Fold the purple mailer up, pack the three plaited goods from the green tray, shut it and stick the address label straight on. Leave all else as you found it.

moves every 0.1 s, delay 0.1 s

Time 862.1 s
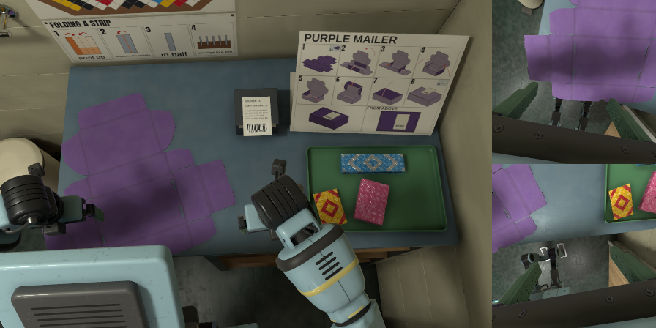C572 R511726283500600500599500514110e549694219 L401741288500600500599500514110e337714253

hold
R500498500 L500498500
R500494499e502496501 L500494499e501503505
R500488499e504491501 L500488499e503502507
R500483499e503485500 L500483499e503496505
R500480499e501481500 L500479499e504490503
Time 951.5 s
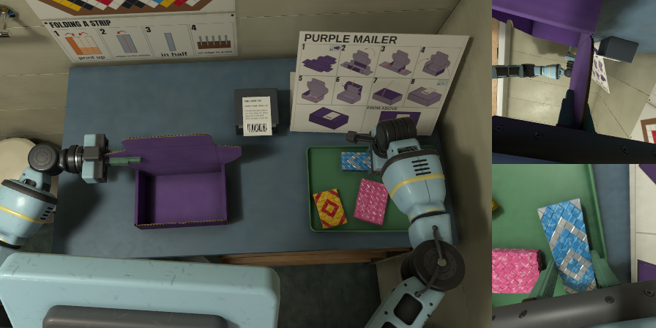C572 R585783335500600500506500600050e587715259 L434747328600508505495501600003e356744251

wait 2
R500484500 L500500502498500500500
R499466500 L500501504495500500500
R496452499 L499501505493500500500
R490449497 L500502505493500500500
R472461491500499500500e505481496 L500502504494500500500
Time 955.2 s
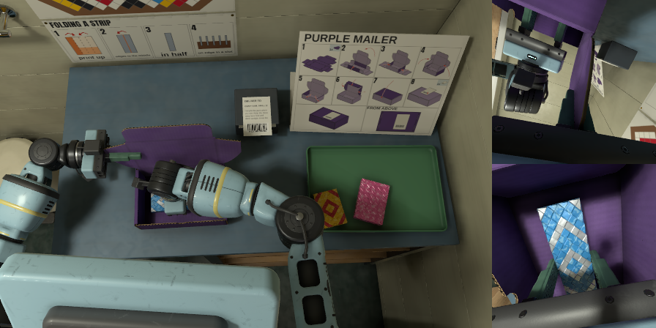C572 R454783310500600500494500600050e524717282 L434747331600508504495513599003e358742254

hold
hold
hold
R500498500
R500483499
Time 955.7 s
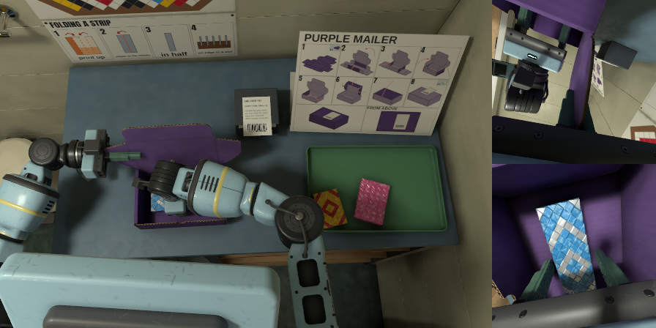C572 R455783310500600500494500600066e524717282 L434747331600508504495513599003e358742254

R501466498
R504451498
R510446497e513469501
R529458497e531474499
R549476497e549486496
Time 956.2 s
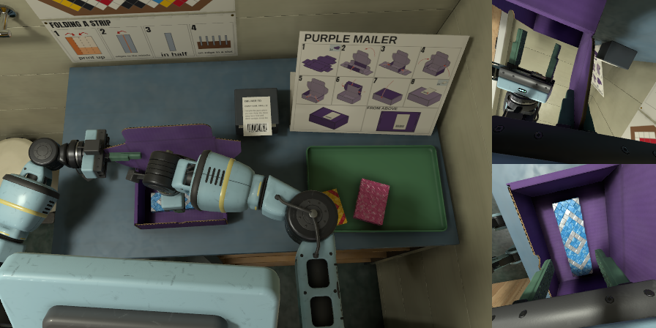C572 R460760309500600501494499600066e532704282 L434747331600508504495513599003e358742254

R561490497e558495492
R564497497e557498488
R564501497
R563502498499501499500
R561503498499508499500
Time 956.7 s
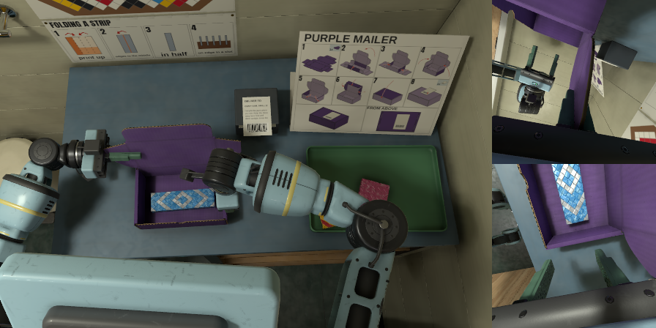C572 R494757307500600500495500600066e564703275 L434747331600508504495513599003e358742254

R556504499499516500500e543501476
R554505500500525500500e540500474
R552505501500533500500e534502475
R551506501500536500500e531503474
R551507501500536500538e529503473
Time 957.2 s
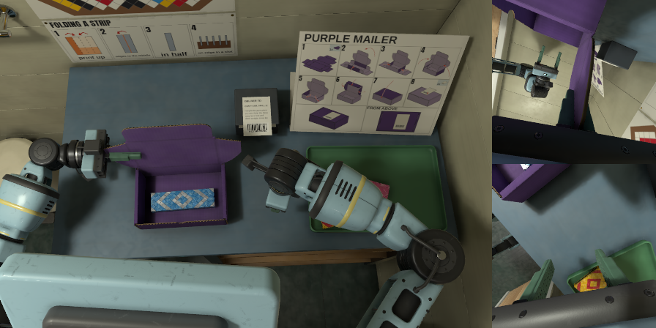C572 R524760307500600500544500590066e585704261 L434747331600508504495513599003e358742254

R552506502500536500500e526502473
R552507501499537500500
R552506501500536500500
R552506501500536500500
R552506502500536500500
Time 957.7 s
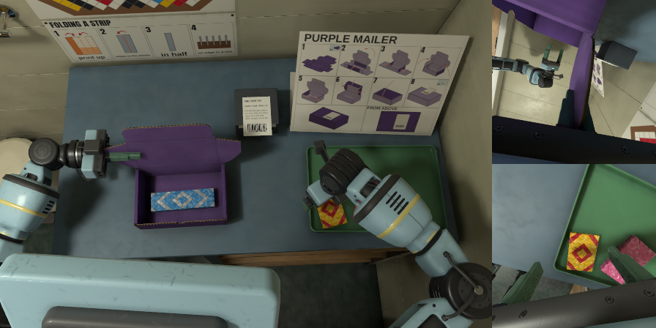C572 R553763308500600500591500541104e598706246 L434747331600508504495513599003e358742254

R551506502500536500500
R551506502500535500500
R549506501500534499500e509498484
R538505501500527499500
R525502501500517500500
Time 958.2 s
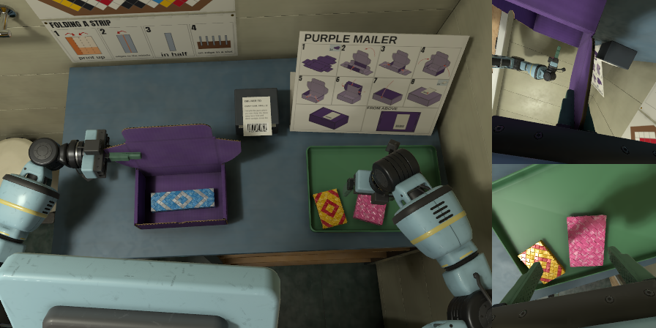C572 R579766308500600500598500479104e604707236 L434747331600508504495513599003e358742254

R513501501500508500500
hold
hold
hold
R499511499500501500497
R500522499
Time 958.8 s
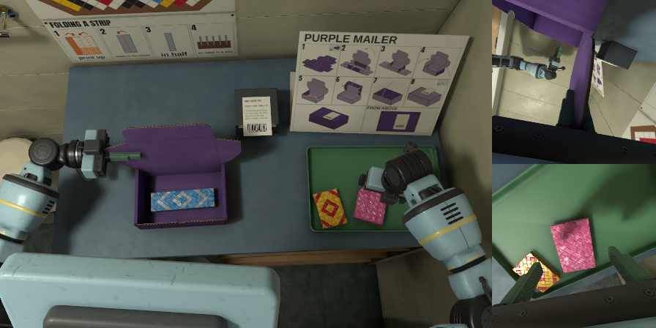C572 R582767308500600500596500472104e605707236 L434747331600508504495513599003e358742254

R501530499500501500500
R500533499
R499528499
R500518500
R500509501
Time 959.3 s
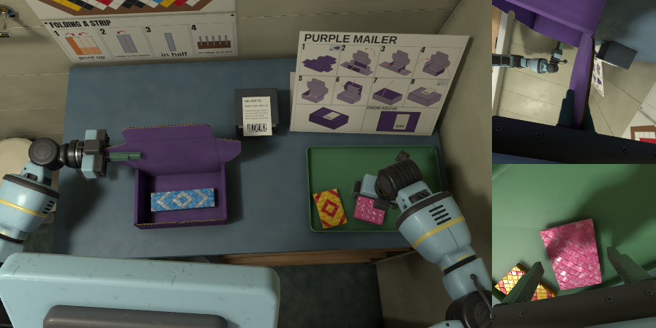C572 R582781308500600500595500470101e604711236 L434747331600508504495513599003e358742254

hold
hold
R500499500500500500497
hold
R500500500500500500497
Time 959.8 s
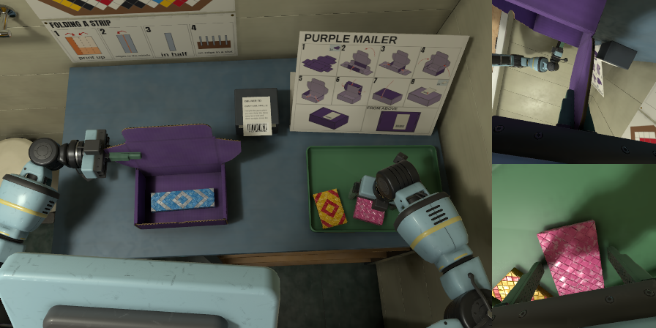C572 R583783308500600500595500470099e604712237 L434747331600508504495513599003e358742254

hold
R500500500500500500497
hold
R500500500500500500497
hold
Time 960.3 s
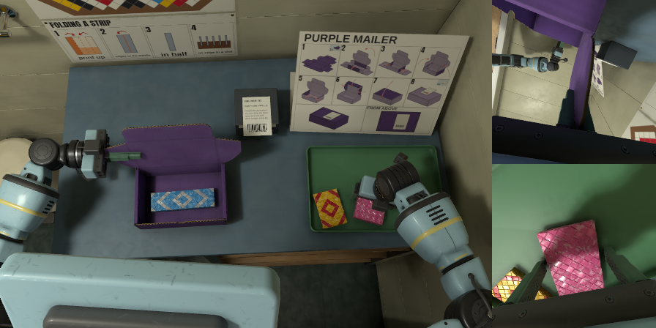C572 R583783308500600500595500470090e604712236 L434747331600508504495513599003e358742254

R500500501500500500497
hold
R499500500500500500497
hold
R500500500500500500497
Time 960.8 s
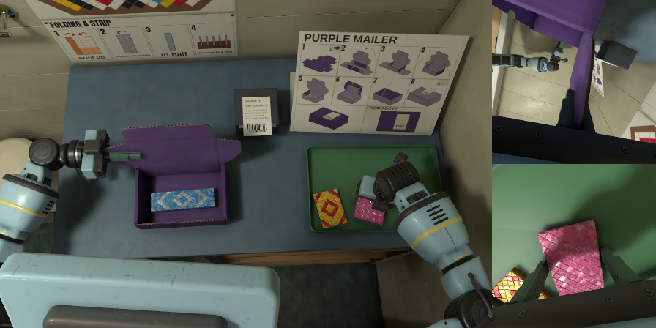C572 R582783308500600500595500470084e604712236 L434747331600508504495513599003e358742254

hold
R500501500500500500497
hold
R500500500500500500497
hold
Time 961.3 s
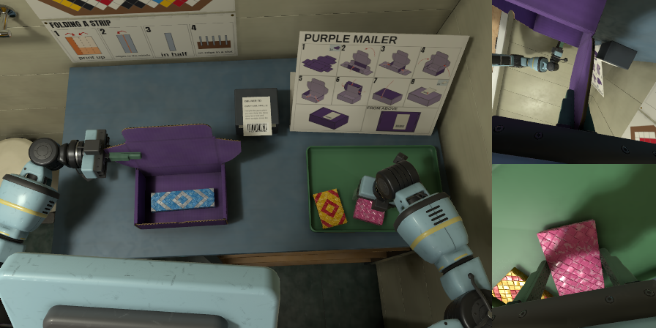C572 R582783308500600500595500470076e604712236 L434747331600508504495513599003e358742254

R500500501500500500497
hold
R500500500500500500497
R500500500500500500497
R500500500500500500497
hold
R500500500500500500497
R500497500
R500484500
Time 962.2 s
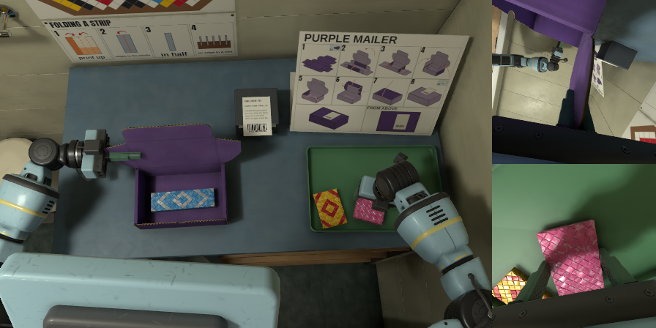C572 R583783308500600500595500470075e604712236 L434747331600508504495513599003e358742254

R500468501
R497454501e501485499
R492449501500499500500
R482461500500489500500
R472477500499477499500
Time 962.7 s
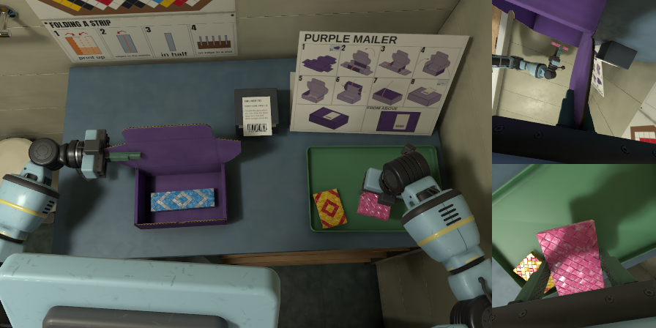C572 R581765308500600501596501471075e605706235 L434747331600508504495513599003e358742254

R461489501499469499500
R454496502499465500500
R451499501499464500500e488497521
R450499501500464500500e486496522
R449498501500464500500e482497526
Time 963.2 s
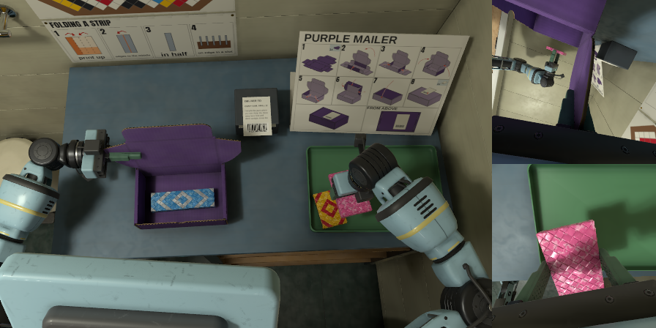C572 R557758308500600500594500534075e598704246 L434747331600508504495513599003e358742254

R449498502500464500500e480499527
R450499502499464500500e478499527
R450498502500464501500e475497527
R450499501500464500500
R450499500500464500500
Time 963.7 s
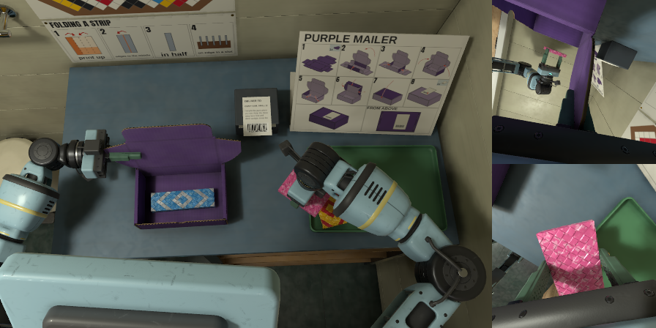C572 R529757309500600500551500586075e585703261 L434747331600508504495513599003e358742254

R451498501500464500500
R452499501500466500500
R449500501500477500500e463499524
R444499501500488500500e457496524
R442499501e453496522
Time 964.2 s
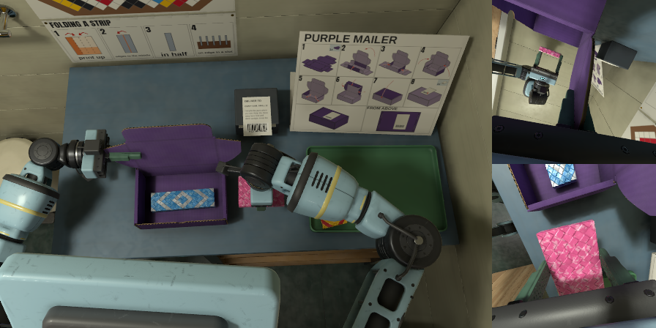C572 R501757309500600500497500600075e565703275 L434747331600508504495513599003e358742254

R442500500e451499519
R441501500500500501500e449500516
R441501500e446500513
R441502500e445502509
R444507500e447504505
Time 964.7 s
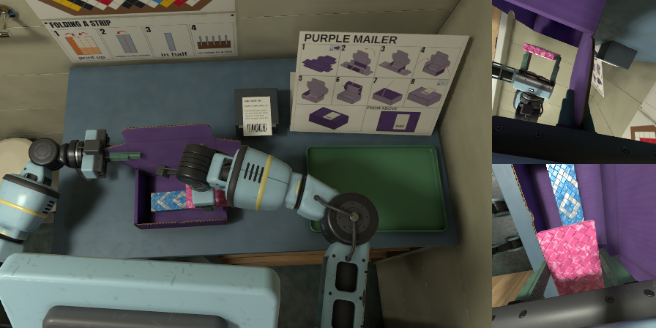C572 R471756309500600499494501600075e542702282 L434747331600508504495513599003e358742254

R458525501e458513502
R475542503e473522500
R489543503
R497534502
R501522502
